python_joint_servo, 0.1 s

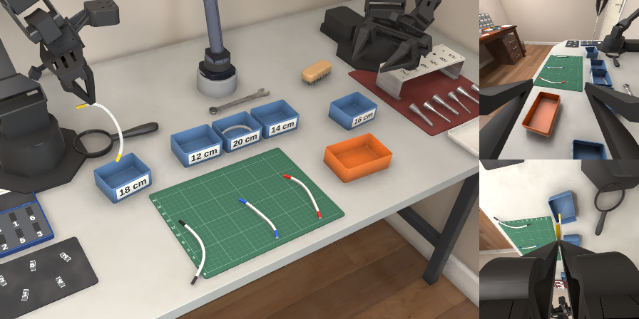R joints 8 -43 128 20 86 -77, 218 -377 223, 10 36 -93, -99 10 -7, 2. L joints 29 -11 133 92 44 59, 325 163 200, 21 -91 -37, -98 -19 -11, 66. Camera 996 -594 773, -62 42 -66, 52 85 5
right.servo_j([0.143, -0.745, 2.238, 0.350, 1.495, -1.345])
right.gripper.move(0.002)
left.servo_j([0.502, -0.198, 2.329, 1.601, 0.765, 1.027])
left.gripper.move(0.066)

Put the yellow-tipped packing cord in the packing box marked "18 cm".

right.servo_j([0.111, -0.749, 2.346, 0.363, 1.411, -1.424])
right.gripper.move(0.000)
